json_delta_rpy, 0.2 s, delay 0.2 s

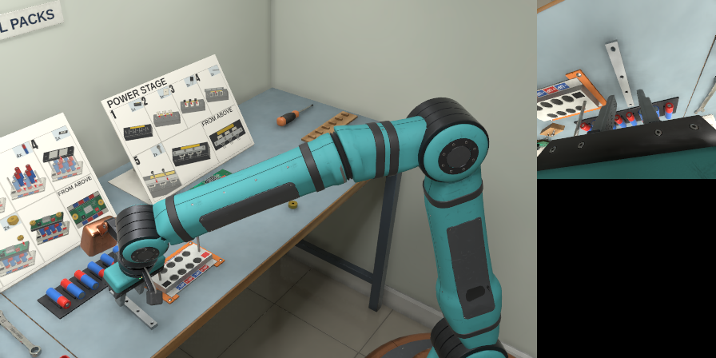R 111 753 45, 30 25 -92, -64 77 0, 36. Camera -718 566 850, 83 -10 -55, -13 -99 -1

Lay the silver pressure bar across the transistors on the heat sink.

{"arm": {"position": {"x": 0.0, "y": 0.1, "z": -8.2}, "rotation": {"roll": 0.0, "pitch": 0.0, "yaw": -0.5}}}
